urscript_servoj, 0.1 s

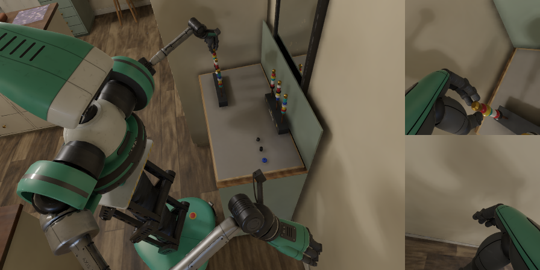R joints 70 41 -57 95 -131 83 -136, 578 -173 1158, 0 0 -100, 100 0 0, 96, tips 15 -12 123, 21 106 124, 4 106 125, -13 107 122, -28 104 102. L joints -34 48 67 83 35 -73 30, 168 801 1041, 0 0 -100, -25 -97 0, 17, tips 15 -32 124, 23 -64 126, 6 -63 125, -10 -43 56, -22 -42 50. Torso joints 393. Base. Camera 505 -377 1865, -25 57 -78, 96 22 -14
servoj([1.2256, 0.7227, -0.9952, 1.6627, -2.2792, 1.4537, -2.3775]) # right
rq_move(0) # right
set_thumb([0.015, -0.012, 0.123]) # right
set_index([0.021, 0.106, 0.124]) # right
set_middle([0.004, 0.106, 0.125]) # right
set_ring([-0.013, 0.107, 0.122]) # right
set_little([-0.028, 0.104, 0.102]) # right
servoj([-0.6000, 0.8372, 1.1640, 1.4538, 0.6139, -1.2713, 0.5166]) # left
rq_move(210) # left
set_thumb([0.015, -0.032, 0.124]) # left
set_index([0.023, -0.064, 0.126]) # left
set_middle([0.006, -0.063, 0.125]) # left
set_ring([-0.010, -0.043, 0.056]) # left
set_little([-0.022, -0.042, 0.050]) # left
set_torso([0.393])
set_base([0.000, 0.000, 0.0000])

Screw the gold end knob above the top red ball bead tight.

servoj([1.2253, 0.7216, -0.9956, 1.6609, -2.2796, 1.4527, -2.3781]) # right
servoj([-0.4789, 0.9202, 1.0113, 1.4065, 0.3626, -1.5071, 1.0437]) # left
rq_move(207) # left
set_thumb([0.015, -0.031, 0.124]) # left
set_ring([-0.010, -0.041, 0.058]) # left
set_little([-0.021, -0.041, 0.052]) # left
set_base([0.000, 0.000, -0.0005])
